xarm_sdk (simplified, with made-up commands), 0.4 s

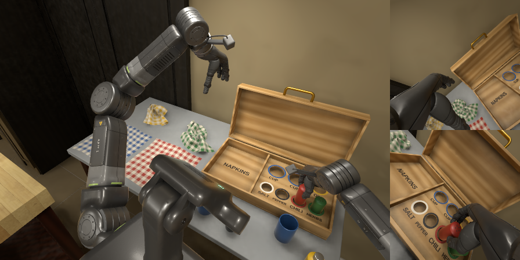R 567 -140 97, 0 0 -100, 93 37 0, 29, tips 15 24 124, 24 67 125, 6 68 125, -10 43 56, -22 42 51. L 549 224 390, 0 0 -100, -100 0 0, 96, tips 15 12 123, 21 -106 124, 4 -106 125, -13 -107 122, -28 -104 102. Base. Camera -24 -144 724, 61 49 -62, 62 -78 -1
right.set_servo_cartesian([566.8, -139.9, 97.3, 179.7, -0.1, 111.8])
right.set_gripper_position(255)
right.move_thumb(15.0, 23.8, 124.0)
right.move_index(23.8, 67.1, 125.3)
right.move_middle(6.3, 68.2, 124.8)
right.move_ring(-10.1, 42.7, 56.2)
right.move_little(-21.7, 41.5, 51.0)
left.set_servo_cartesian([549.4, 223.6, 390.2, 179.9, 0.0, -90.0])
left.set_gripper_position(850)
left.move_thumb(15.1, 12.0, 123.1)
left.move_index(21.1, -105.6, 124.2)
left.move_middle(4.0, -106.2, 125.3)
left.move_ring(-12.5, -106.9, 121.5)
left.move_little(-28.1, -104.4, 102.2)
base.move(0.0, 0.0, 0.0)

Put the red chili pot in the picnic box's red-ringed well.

right.set_servo_cartesian([566.5, -138.1, 89.5, 179.0, 0.3, 111.8])
right.set_gripper_position(125)
right.move_thumb(17.0, 43.7, 118.7)
right.move_index(22.1, 56.1, 122.2)
right.move_middle(6.1, 59.6, 121.5)
right.move_ring(-10.6, 42.2, 56.6)
right.move_little(-21.0, 40.7, 51.7)
left.set_servo_cartesian([549.4, 223.5, 390.2, 179.9, 0.0, -90.0])
